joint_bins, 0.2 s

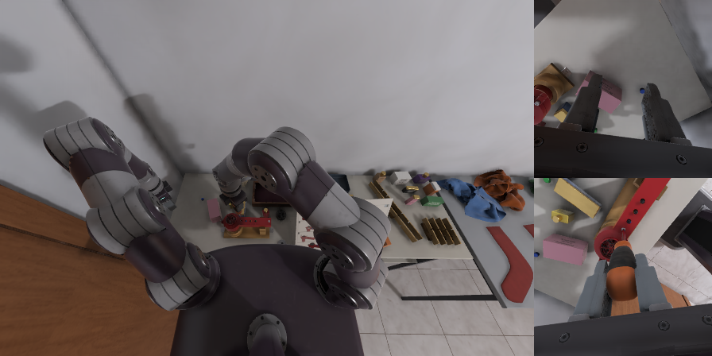R joints -49 25 29 90 -1 35 -83, 327 120 1074, 1 0 -100, -72 -69 -1, 29. L joints 38 36 20 101 0 24 -85, 361 422 1017, -1 -1 -100, 74 68 -1, 46. Torso joints 865. Base. Head 0 56. Camera 13 3 1729, 56 0 -83, 0 -100 0

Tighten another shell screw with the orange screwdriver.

128 127 129 128 128 128 212 48 128 128 128 128 128 128 128 125 128 128 128 128 128 128
